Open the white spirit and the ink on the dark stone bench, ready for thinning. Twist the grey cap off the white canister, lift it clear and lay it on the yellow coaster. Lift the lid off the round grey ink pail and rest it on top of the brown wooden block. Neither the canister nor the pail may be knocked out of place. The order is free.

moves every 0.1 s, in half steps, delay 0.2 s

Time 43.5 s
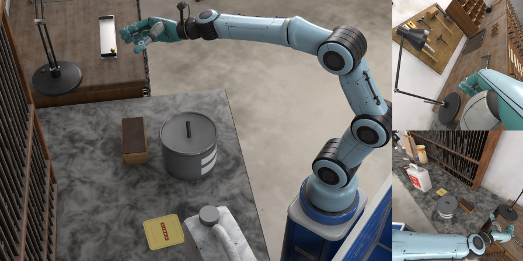C546 R444792629414525456460520589114t518487647i525624648m505625649r485625645l467623622e596754568

hold
Rm500498500
Ri497500500m500477498r500488501l500497501
Ri495500500m500448482r500451492l502474508
Ri494500499m502437454r502430465l507437495
Rm503455450r503442437l509429462
Ri498502499m502482465r503474449l506455446
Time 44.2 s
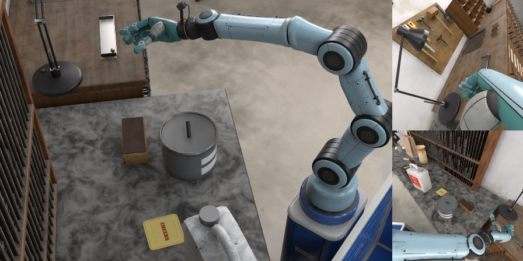C546 R444792629414525455460520589105t518487647i522624648m504596645r485605645l467614626e596754568

Rl501488458
Rm500499493l500501484
Ri499500500m500500495r500501495l500502494
R506498491504496499500t500503501i500496500l501501496
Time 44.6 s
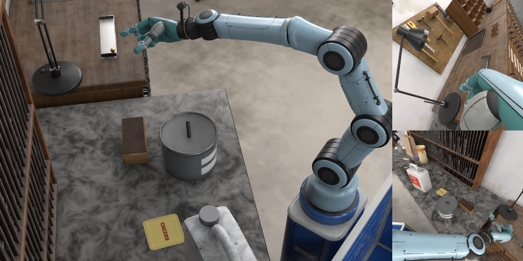C546 R444792629414525455460520589081t518487647i518620649m507552594r488547584l475545578e596754568

R515496477514492495500t500507501i500493500
R528494458525486492500t500510501i500491500r500500499
R536492443534480490500t500511500i500490500
R545492432540476488500t500510500i500490500
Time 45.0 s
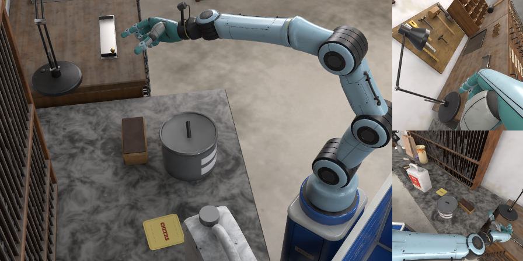C546 R445792628415527455458518589075t518490648i518616649m507552589r488548579l475546571e597754568

R550490422545472487500t500510500i500490500
R554488415550470484500t500510500i500490500
R555488413550470484500t500511500i500489500
R555488411552470485500t500510500i500489500
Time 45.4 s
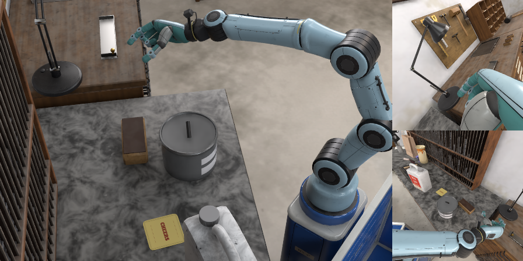C546 R452791617423543452447501585055t518504648i518603649m507552589r488548579l475546571e605753562

R555490413550470484500t500510500i500489500
R553488411550468484500t500510500i500489500
R553490411550468484500t500510500i500489500
R554490409550468484500t500510500i500495500
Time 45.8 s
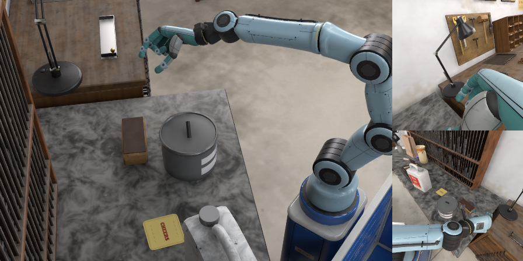C546 R462790602436564457433481572036t518517648i518589649m507552589r488548579l475546571e616752556

R554490409550468484500t500510500i500495500
R554490407550470484500t501509498i501488497m500500498r500500499l500500499
R554492407550470484500t500500499i500498500m500499500r500499500l500500501
R554492407550470484500t499500500i499502500m500500501r500500501l500500501
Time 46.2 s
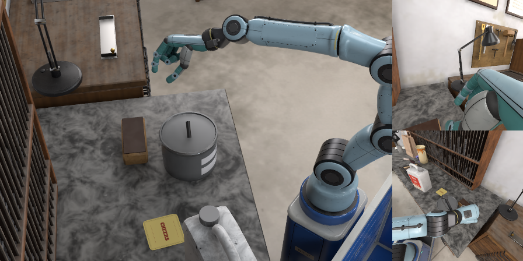C546 R472789586450581468419470550019t518529648i518580649m507552589r488548579l475546571e628751552

R556492407550468483500t500507499i500495499m500500499r500500499l500500499
R556492407550468483500t502521494i503480493m500500496r500500497l501500497
R556494407550468484500t500499501i499503501m500500501r500501500l501500500
R554494409547470486500t499493502m500500502r500500501l500500501
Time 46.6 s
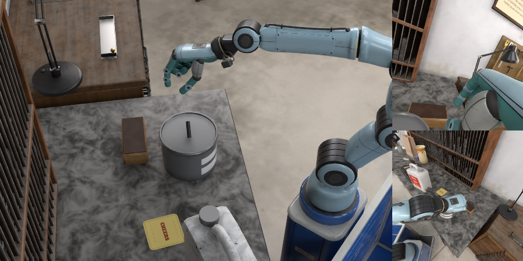C546 R481788573461591485410466528014t518532648i518577649m507552589r488548579l475546571e639752554

R550496414545472485500r500500502
R546496423541476486500
R538496436534480489500i500501500
R527498455523484492500
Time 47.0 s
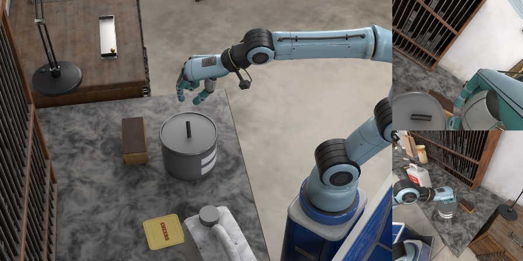C546 R492788556471595510404471498011t518535648i518577649m507552589r488548578l475546571e646753563

R515500477
hold
R501500498
hold
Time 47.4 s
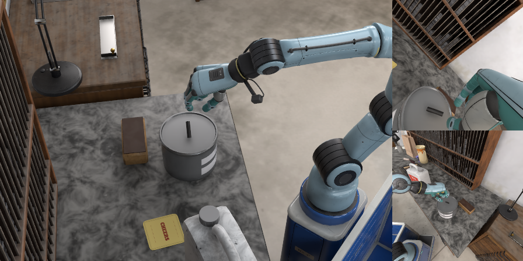C546 R498787548474594523404477484012t518534648i518577649m507552589r488548579l474546571e646753570

Ri500499500
R494510498t500501500
R487528494
R477550494
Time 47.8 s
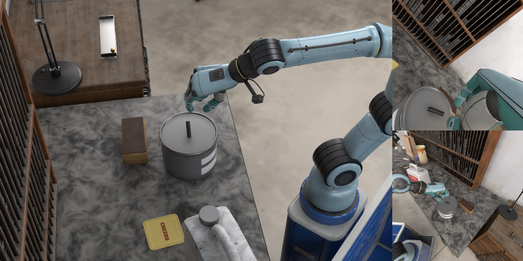C546 R498787548474594523404478484012t518534648i518577649m507552589r488548579l474546571e646753570

R473564493
R472568497i500501500
R477562502
R482554505
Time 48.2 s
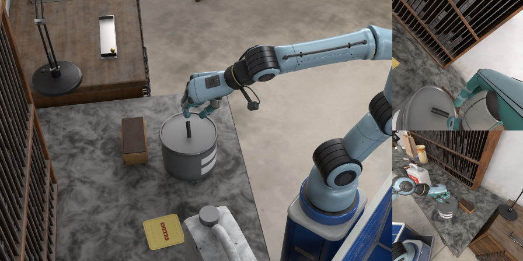C546 R495794547475594522404478484011t518535648i518576649m507552588r488548579l474546571e644752569

R488542507
R493528504
R497514503
hold
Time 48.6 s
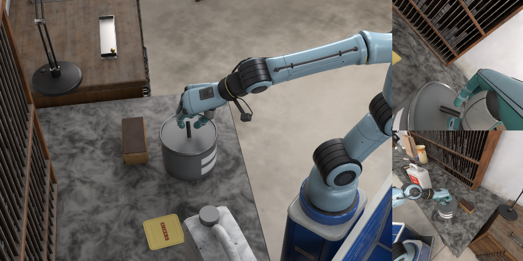C546 R491804547475594522404478484011t518535648i518577649m507552588r488548579l474546571e641752568

hold
Rt500499500i499500500
Rt500503500i500496500
Rt500504500i500495500
Ri500495500
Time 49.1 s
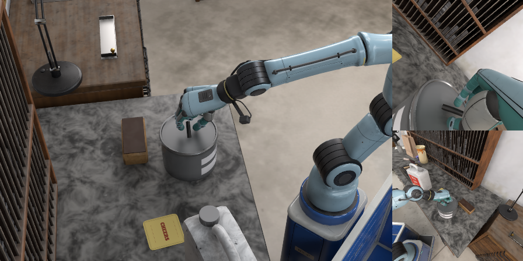C546 R491806548474594522404478484011t518535648i518576649m507552588r488548579l474546571e640753567

Rt500504500i501495500
Rt500503500i501495500
Rt500503500i501494500
Rt500504500i500500499
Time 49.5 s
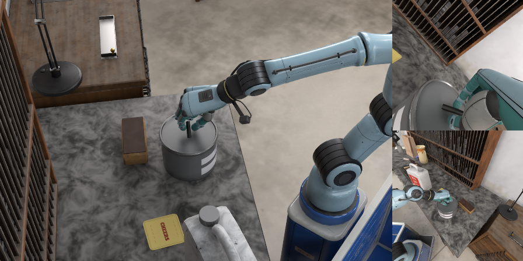C546 R491806548474594522404478484003t518540648i519570650m507552588r488548579l474546571e640753567

Rt500499500i500498499
Rt501515495i502483494m500500498r500501498l501500499
Rt503529488i505469486m500500496r500500496l501500497
Rt505538481i508462479
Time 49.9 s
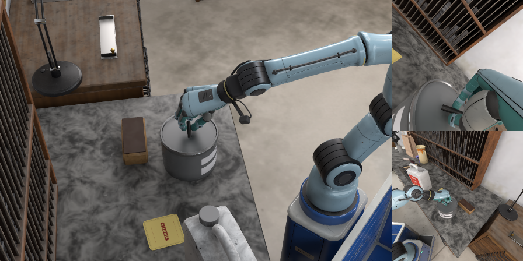C546 R491806548474594522404478484001t518541648i519568649m507552588r488548579l474546571e640753567

Rm500500496r500500496l501501497
R500492500t505538482m500500496r500500497l501501497
R500482500t505537482m500500496r500500497l501501497
R500468500m500500496r500500497l500500497
